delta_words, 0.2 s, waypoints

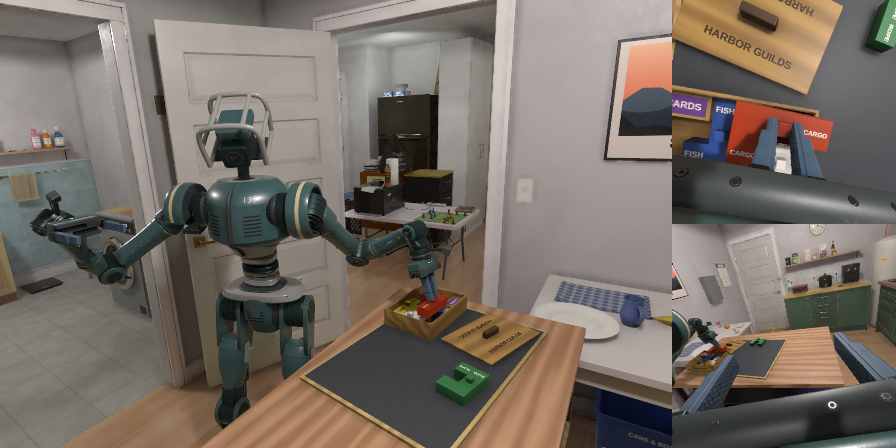R -600 257 961, 91 7 -42, -42 -3 -91, 110. L 272 556 1148, 22 95 -22, -69 -1 -72, 16. Base. Camera 685, -1 26 97, 100 5 0

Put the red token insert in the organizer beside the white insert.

R right 0 L right 6 down 6 away 8 ccw 2 tipright 1 close 8 B500500500
